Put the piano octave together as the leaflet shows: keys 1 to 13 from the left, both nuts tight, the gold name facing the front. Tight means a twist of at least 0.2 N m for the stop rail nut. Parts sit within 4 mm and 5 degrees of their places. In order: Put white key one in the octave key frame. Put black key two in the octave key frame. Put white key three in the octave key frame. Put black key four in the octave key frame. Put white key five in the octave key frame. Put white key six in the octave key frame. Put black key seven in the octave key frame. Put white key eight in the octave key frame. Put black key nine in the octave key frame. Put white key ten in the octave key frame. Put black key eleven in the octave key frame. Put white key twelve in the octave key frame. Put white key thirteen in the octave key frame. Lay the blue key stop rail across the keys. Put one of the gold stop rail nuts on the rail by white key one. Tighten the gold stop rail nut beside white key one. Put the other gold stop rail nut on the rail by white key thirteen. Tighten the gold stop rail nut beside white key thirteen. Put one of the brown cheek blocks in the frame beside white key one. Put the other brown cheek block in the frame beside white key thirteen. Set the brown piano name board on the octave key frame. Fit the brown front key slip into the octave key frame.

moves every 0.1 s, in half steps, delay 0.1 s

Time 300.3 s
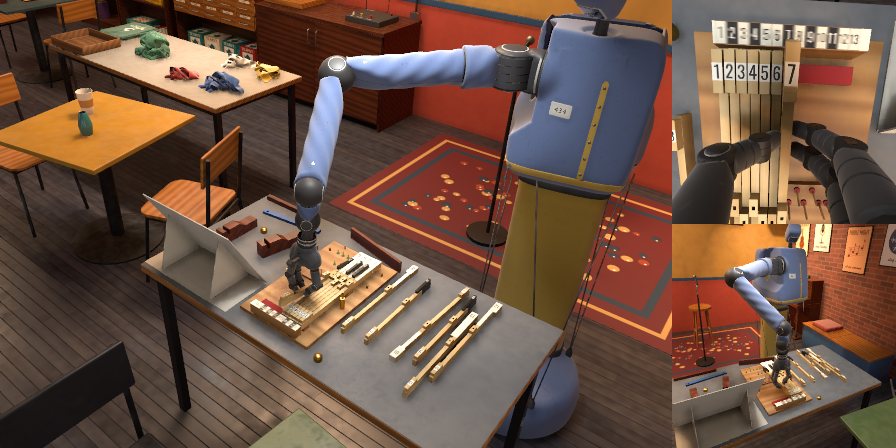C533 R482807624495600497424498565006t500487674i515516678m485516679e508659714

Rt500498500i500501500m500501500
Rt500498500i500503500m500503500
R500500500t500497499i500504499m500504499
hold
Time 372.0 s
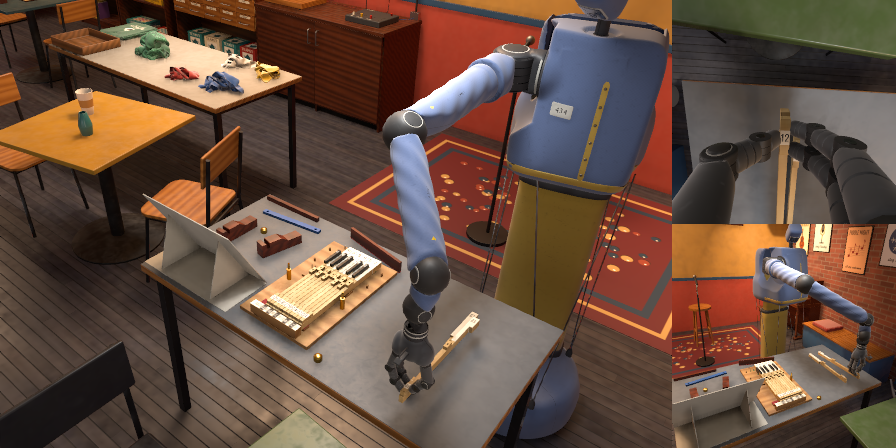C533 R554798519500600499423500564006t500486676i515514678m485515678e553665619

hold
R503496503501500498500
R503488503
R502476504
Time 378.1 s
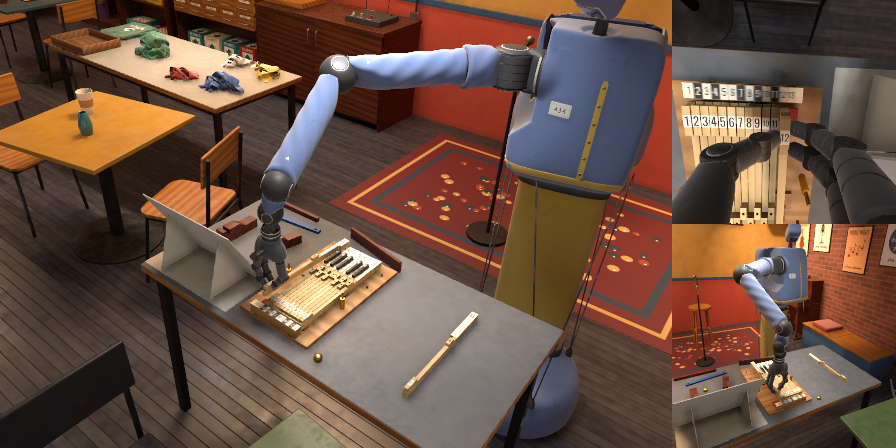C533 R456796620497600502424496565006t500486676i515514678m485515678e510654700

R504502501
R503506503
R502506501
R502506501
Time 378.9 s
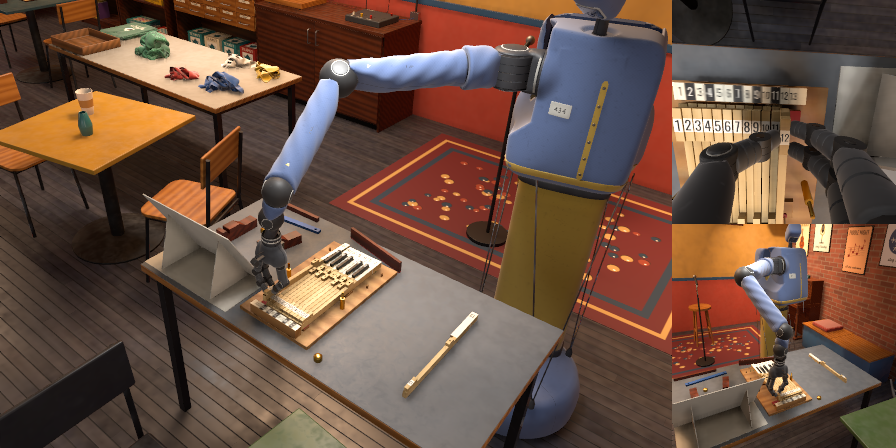C533 R457801620497600502424496565006t500486676i515514678m485515678e510656698

R504502501
hold
hold
hold
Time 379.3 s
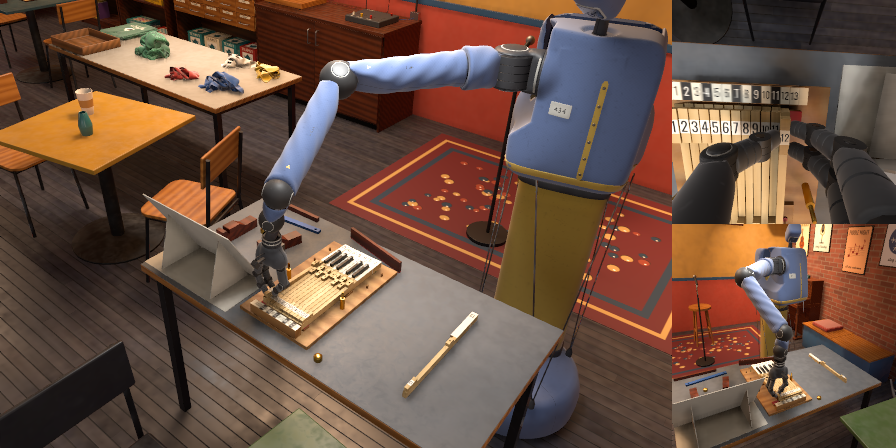C533 R457803620496600502424496565006t500486676i515514678m485515678e510657698

Rt500511495i500491496m500489495
Rt500499500i500499500m500499500
Rt500499500i500501500m500501500
Rt500498500i500503500m500503500
Rt500498500i500504500m500504500
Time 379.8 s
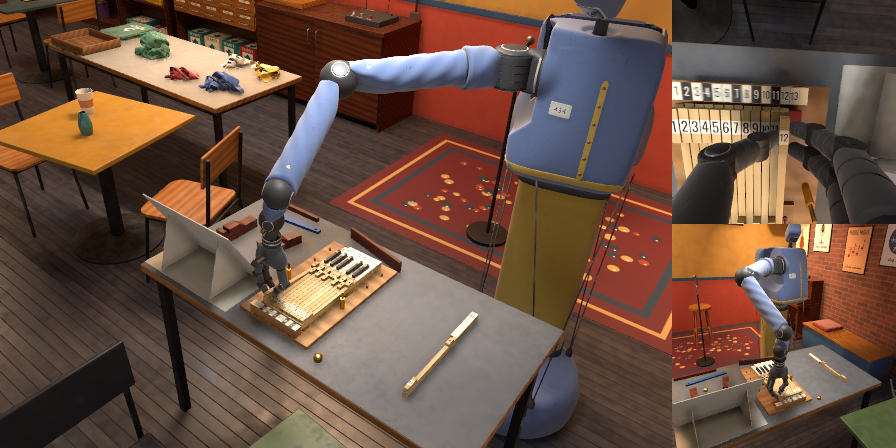C533 R457803620497600502424496565010t500483677i515515678m485516678e510657698

Rt500495500i500505500m500505500
Ri500503500m500503500
hold
hold
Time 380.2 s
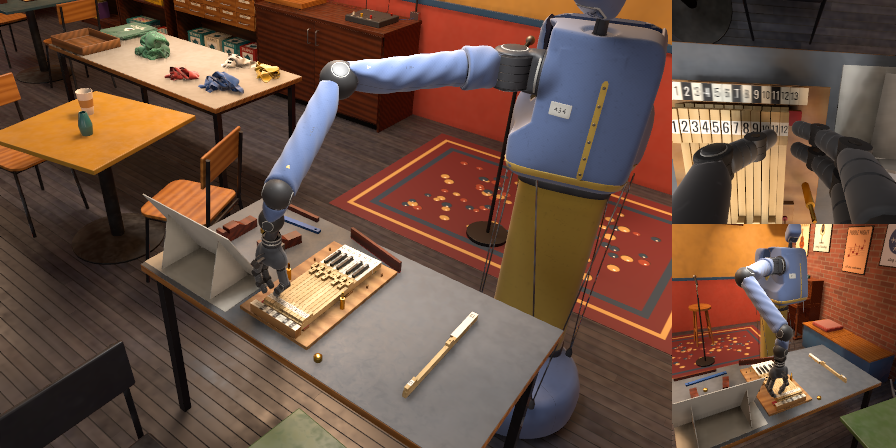C533 R457803620497600502424496565019t500479677i515520678m485520678e510657697

hold
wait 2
R504480501t500499500i500502500m500501500
R510466498
R526468488i500501500
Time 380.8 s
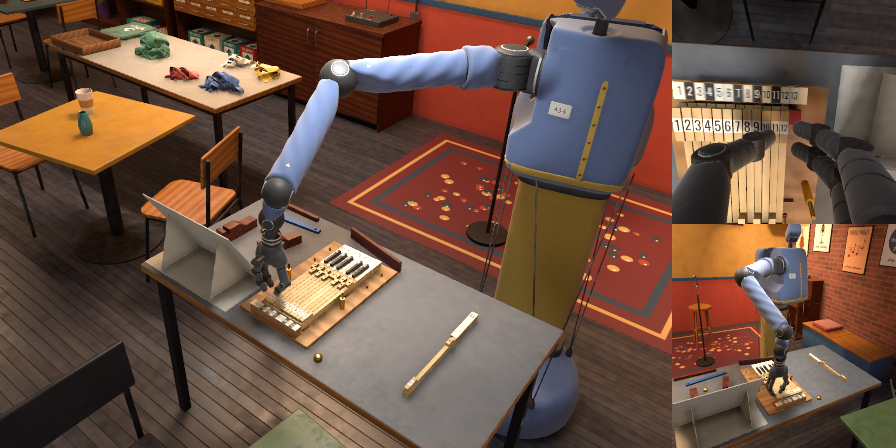C533 R457800620497600502424496565021t500477677i515521678m485521678e510656698

R548476475
R576488458
R598500445
R608504440
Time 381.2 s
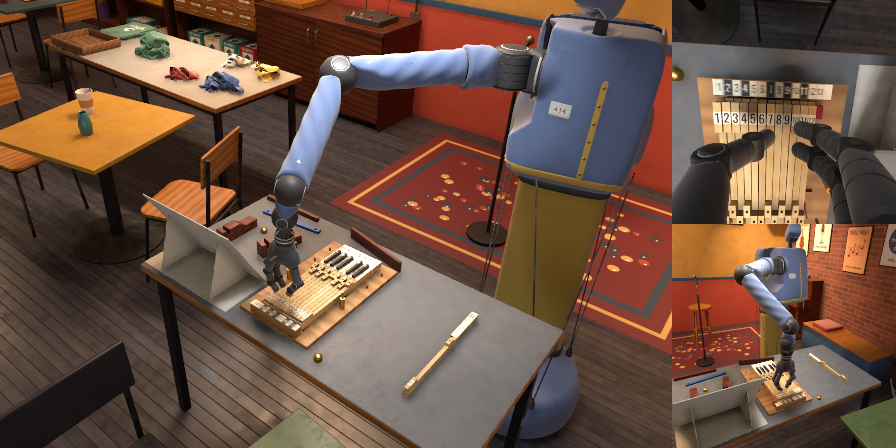C533 R470797613496600502424496565022t500477677i515522678m485521678e510654698

R609504441e509504453
R609502441498500499500e511502451
R609502441e511510448
R611504440500500497500e514512444
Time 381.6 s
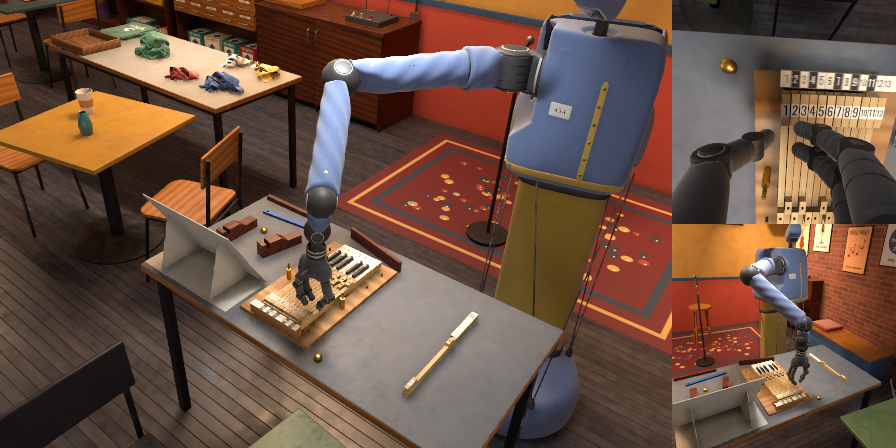C533 R493799599496600502424496565022t500477677i515522678m485521678e511654690

R609506441500500497500e520514438
R609502438
R609502438
R612508441498498499500
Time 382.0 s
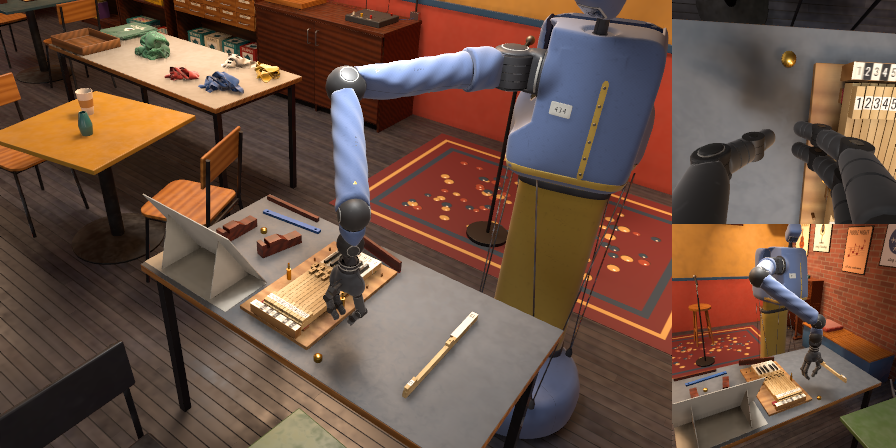C533 R517800585497600502424497565022t500477677i515522678m485521678e515655677

R611502440497500497500
R609502441e532512427
R611504440e537512424
R609502438
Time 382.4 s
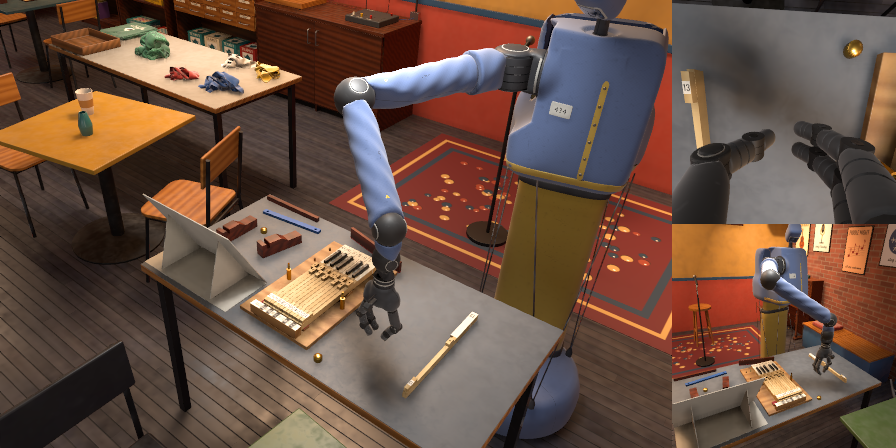C533 R541802571498600501424498565022t500477677i515522678m485521678e521658662

R609504441
R601504445498500499500
R590504451
R564500466
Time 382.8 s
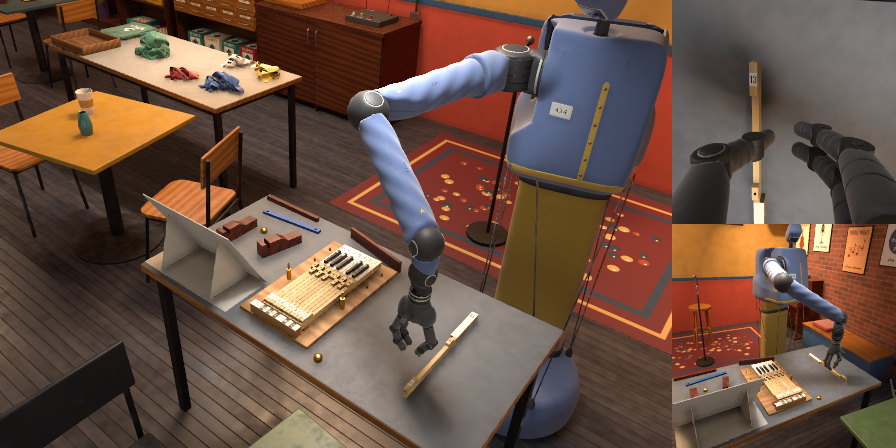C533 R564804558499600500424499565022t500477677i515522678m485521678e530661646

R540498479
R518498492498500499500
hold
R503496500
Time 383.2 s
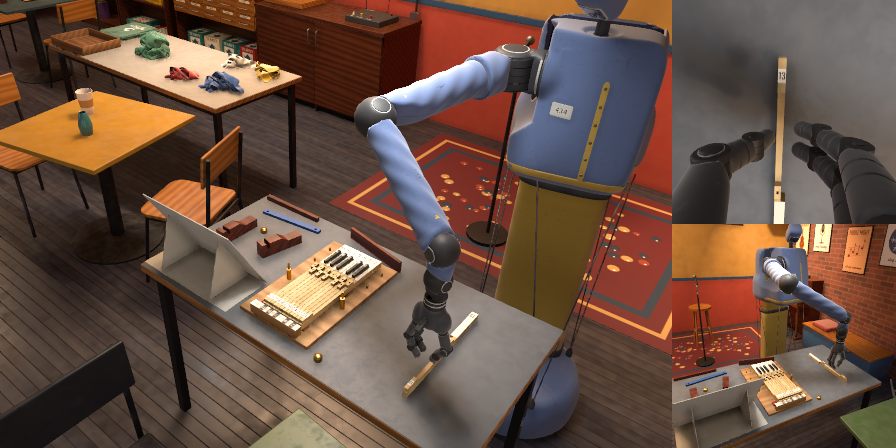C533 R571804553499600500424499565022t500477677i515522678m485521678e535663639

hold
hold
hold
hold
hold
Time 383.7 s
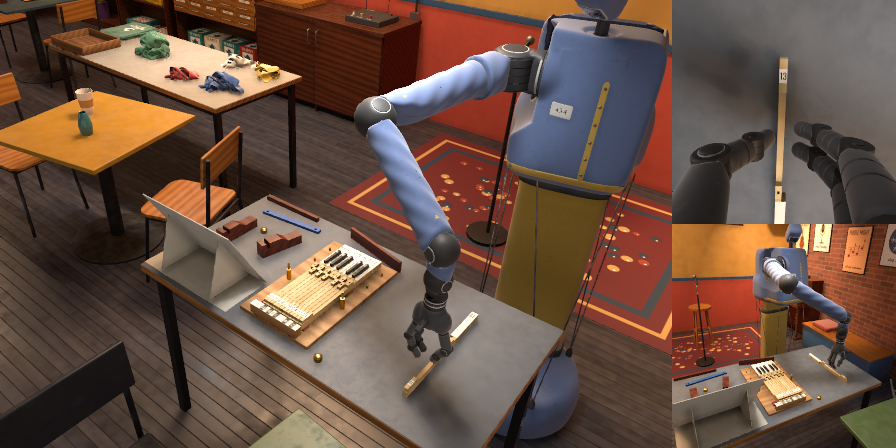C533 R571804553500600500424500565022t500477677i515522678m485521678e535663639

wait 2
R503504500
R505514497500498500500
R507526495
R505536497500498500500
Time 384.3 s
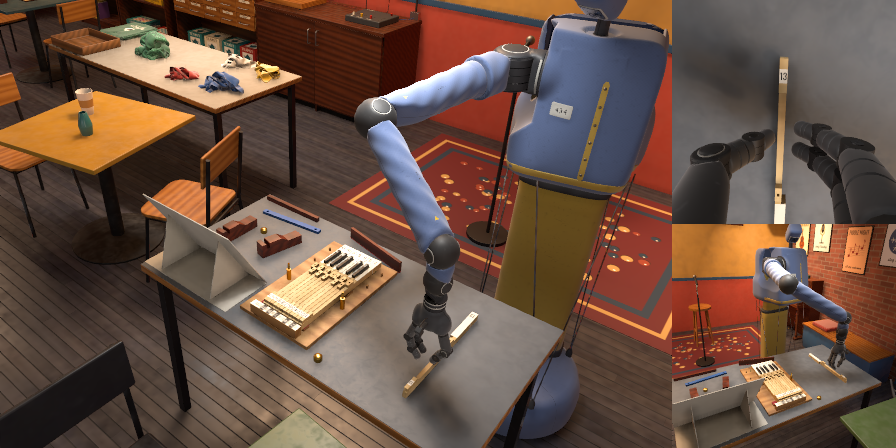C533 R571806553500600500423500564022t500477677i515522678m485521678e535665639

R504542498
R503540500
R503530503
R503520503
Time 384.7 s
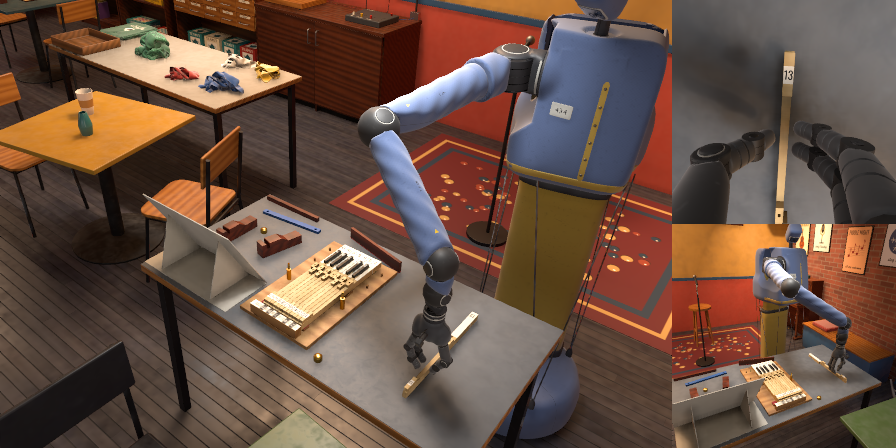C533 R572815552500600500423500564022t500477677i515522678m485521678e537670637

hold
hold
Rt500505500i500496500m500495500
R502498501t500506500i500495500m500494500
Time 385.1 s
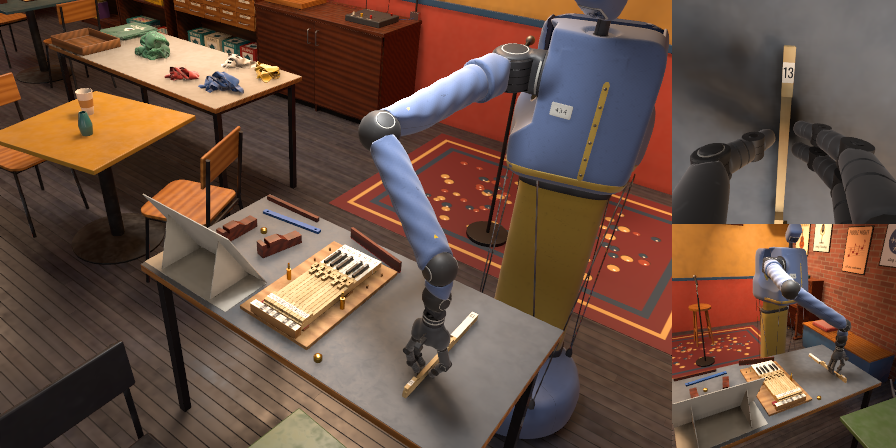C533 R572818552500600500423500564022t500477677i515522678m485521678e538672636

Rt500506500i500495500m500494500
Rt500506500i500495500m500494500
Rt500506500i500495500m500494500
Rt500501499i500495500m500499499
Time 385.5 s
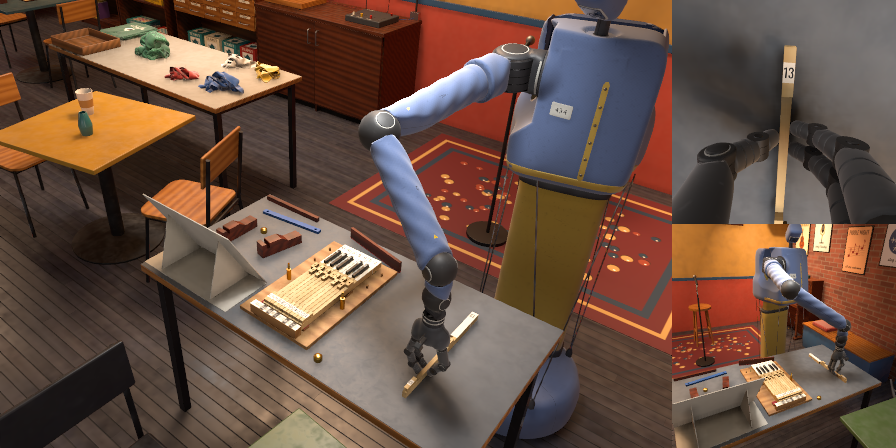C533 R572818552500600500423500564010t500483677i515516678m485516679e538672636

Rt500510495i500494497m500492496
Rt500519491i500488494m500485493
Rt500526487i500483491m500480491
hold
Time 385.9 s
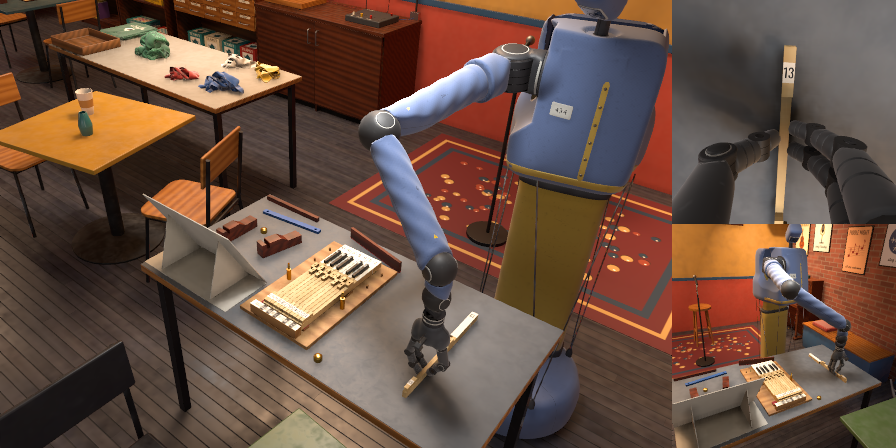C533 R572818552500600500423500564007t500485677i515514678m485514678e538672636

Rt500524488
Ri500483493
hold
R504494501
R504482501e502488494
R502464501e500478494
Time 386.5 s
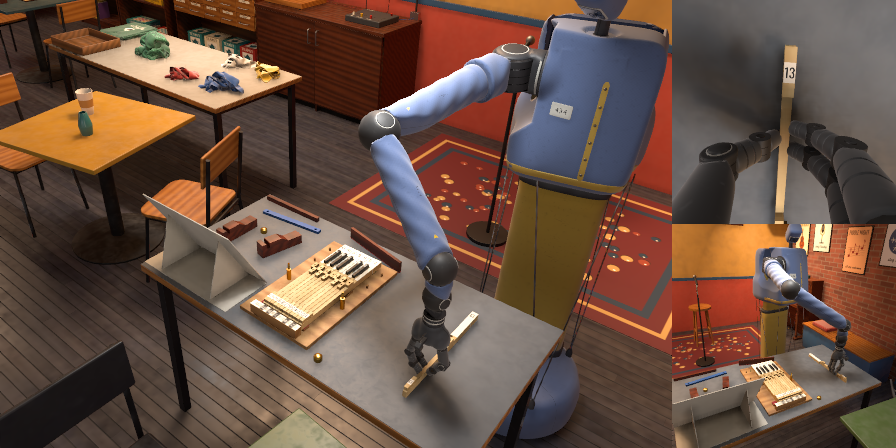C533 R572817552500600500423500564006t500486676i515514678m485514678e538672636

R503440500
R502426501
R502434501
R502456501
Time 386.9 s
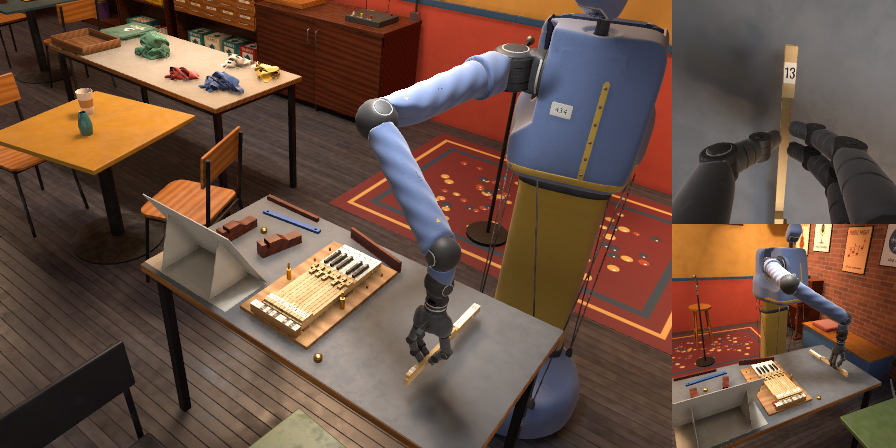C533 R572804552499600499423500564006t500486676i515514677m485514678e536664638

R503476500
hold
hold
hold
